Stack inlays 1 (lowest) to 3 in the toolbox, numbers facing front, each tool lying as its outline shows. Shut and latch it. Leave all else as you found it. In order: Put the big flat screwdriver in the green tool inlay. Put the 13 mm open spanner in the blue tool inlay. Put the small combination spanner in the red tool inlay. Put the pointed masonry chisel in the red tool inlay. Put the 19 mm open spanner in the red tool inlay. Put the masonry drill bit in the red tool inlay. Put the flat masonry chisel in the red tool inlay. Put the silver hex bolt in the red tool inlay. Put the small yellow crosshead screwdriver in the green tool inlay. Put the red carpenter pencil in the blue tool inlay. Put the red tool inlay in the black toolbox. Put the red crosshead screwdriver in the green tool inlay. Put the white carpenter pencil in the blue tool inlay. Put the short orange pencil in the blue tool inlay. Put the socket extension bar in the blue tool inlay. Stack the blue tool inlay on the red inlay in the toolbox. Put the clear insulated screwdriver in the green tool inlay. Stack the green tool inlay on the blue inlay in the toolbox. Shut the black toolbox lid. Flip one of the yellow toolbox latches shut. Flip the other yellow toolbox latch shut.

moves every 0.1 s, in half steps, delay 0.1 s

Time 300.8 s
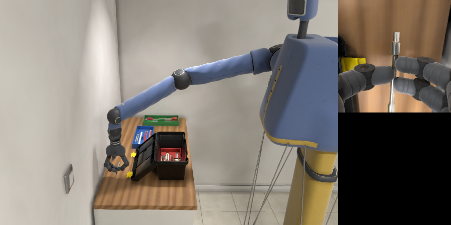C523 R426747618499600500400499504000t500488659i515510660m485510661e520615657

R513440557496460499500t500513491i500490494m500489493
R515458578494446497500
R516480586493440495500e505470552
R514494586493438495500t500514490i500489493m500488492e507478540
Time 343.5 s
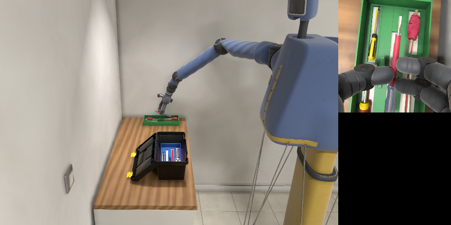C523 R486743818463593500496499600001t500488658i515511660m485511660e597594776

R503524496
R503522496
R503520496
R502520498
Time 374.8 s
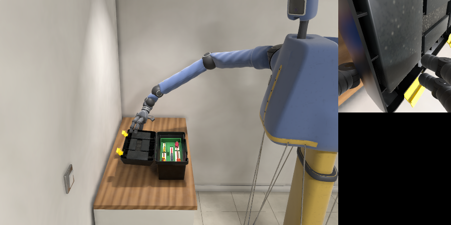C523 R447725690467559426495421439074t500451676i515547678m485548678e576615761

R504466499502484523500
R507464497502484525500e501490504
R509464497502484525500e501486504
R509466497504482523500e500488502
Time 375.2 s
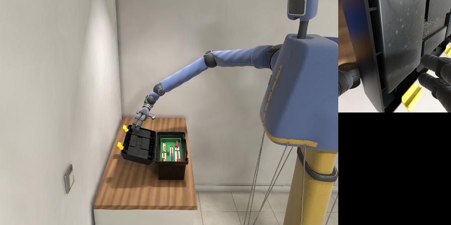C523 R448718690465554423517423439074t500451677i515547678m485548678e578611763

R511470498507482521500e498486502
R512470498509482520500
R515470496513482518500
R517472497513482518500t500502500
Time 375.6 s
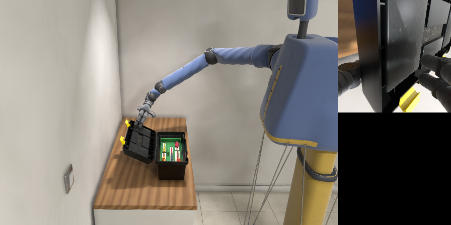C523 R450712690467553421538431438073t500451677i515547678m485548678e579605765

R516474499513482520500
R516474499513484520500
R518474499511484520500
R518474499508482522500
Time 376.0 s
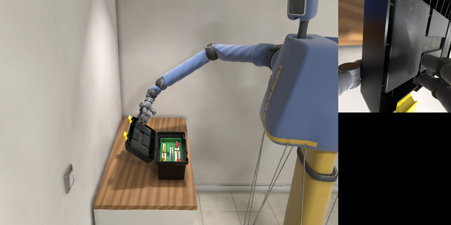C523 R453707691469555422556444438073t500451677i515547678m485548678e581599767

R519474497508482522500
R519474497509482520500t500501500
R520476499511482520500
R524478500513482518500
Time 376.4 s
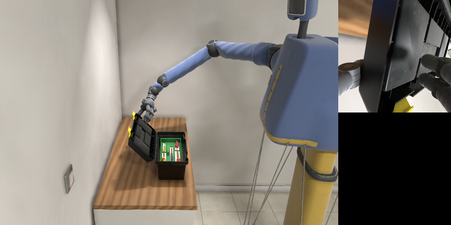C523 R457702691471555422572459444073t500451677i515547678m485548678e583593769

R526476500515482519500
R528476501515480519500
R528480503515482517500
R528480501515482519500
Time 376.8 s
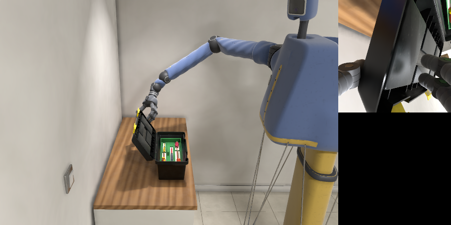C523 R463698692473559424584476452073t500451677i515547678m485548678e585586771

R530480501515482521500e518486511
R532480503513482518500e520490514
R534480504513482518500e522490514
R538480504515480519500e524492512
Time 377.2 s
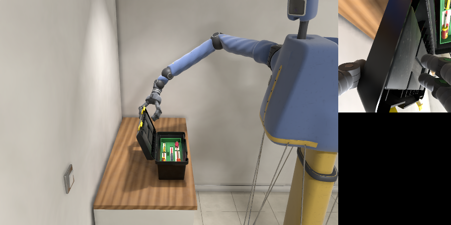C523 R469694693474563427592494462073t500451677i515547678m485548678e591582774

R542484503515478519500e526494515
R544482503515480519500e530494513
R548484506513480518500e534498514
R552486507511478518500t500501500e535494518
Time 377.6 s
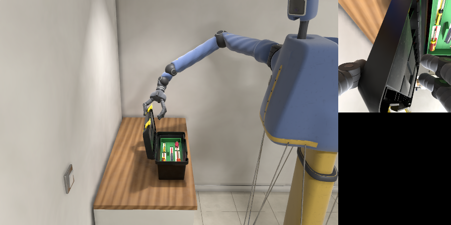C523 R478691695475567430597512477073t500451677i515547678m485548678e600580778

R554490507509478520500t500501500e539496519
R552492507507478521500t500499500e544510518
R544494503507478521500t500499500e538516515
R533496499507478521500e525510510
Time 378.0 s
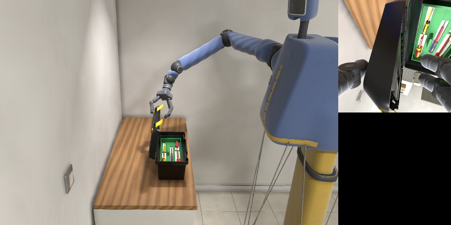C523 R489690697476567430596529495073t500451677i515547678m485548678e610581782

R527498496507478521500
R525502494507478521500
R530508493505478521500
R536514492503476519500
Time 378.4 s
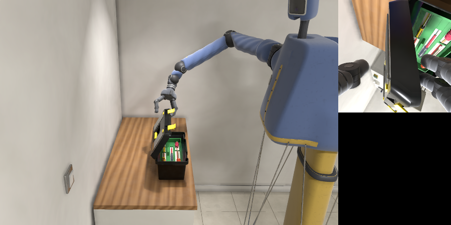C523 R495690696476567430590543510074t500451677i515548678m485548678e613581783

R538518492501474518500e508514503
R538522492501474518500i500498500e510524504
R532524491502476514500e498518500
R528520491502478512500i500497500e492510499
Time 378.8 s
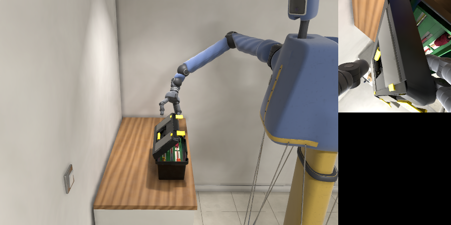C523 R504696695481564426578556529075t500451677i515549678m485548678e616584784

R524518492502478512500
R522520492502478512500i500496500
R522520492502478512500e487514496
R520518491502480511500i500496500e488520498
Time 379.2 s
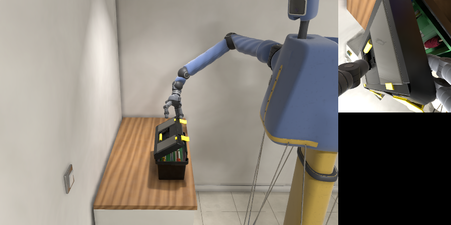C523 R509701693487564424566563542075t500451677i515548678m485548678e614586783

R513510494501488506500m500499501e494516497
Re496508499
hold
Rm500498500
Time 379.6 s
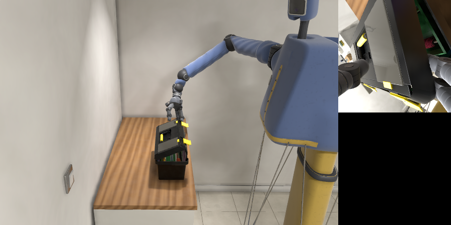C523 R511703693490563423560565547074t500451677i515547678m485549678e614588783

R503498496502498502500i500498499
R509506495503490507500m500497500
R515514494502482511500
R515518492504478511500i500499500
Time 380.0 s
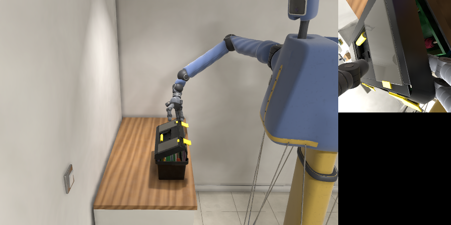C523 R512705692492564424555567550074t500451677i515546678m485548678e612588783

R514520492504478513500
R513518494504480513500i500500501
R515514496504480513500i500501500m500498499e489516496
R512510498504482513500
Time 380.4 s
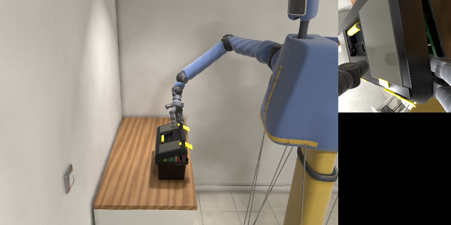C523 R515710692498565424539570559073t500451677i515546678m485548678e609589782

R512510500504484513500i500501500
R510506502504486511500
R509504506502486511500m500499500
R507500509502488511500
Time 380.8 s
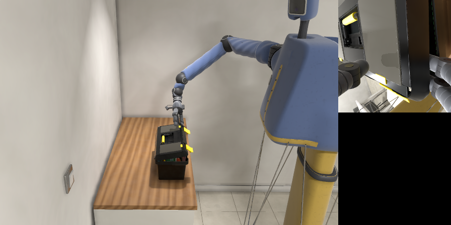C523 R517712692501567425525572565073t500451677i515547678m485547678e608589781

R507498509502490511500
R508498512500490510500m500499500
R508500512500490510500
R504502513501492506500
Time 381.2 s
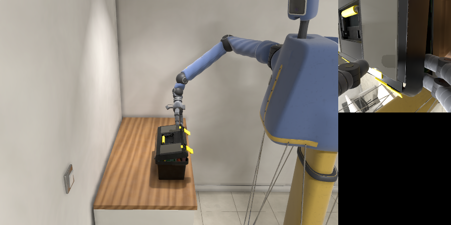C523 R519713695501567425515574566074t500451677i515548678m485547678e609588782

R502502514502496502500m500499500
R502504514
R504506513m500499500
R502506512m500501500
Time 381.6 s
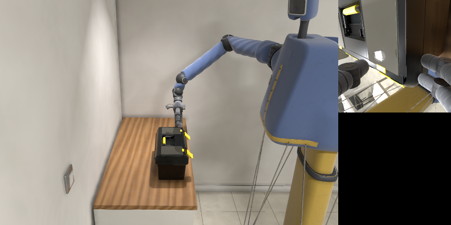C523 R519714699502567426510574567074t500451677i515547678m485547678e609588782

R502504512
R501500516
R503496519
R502496512
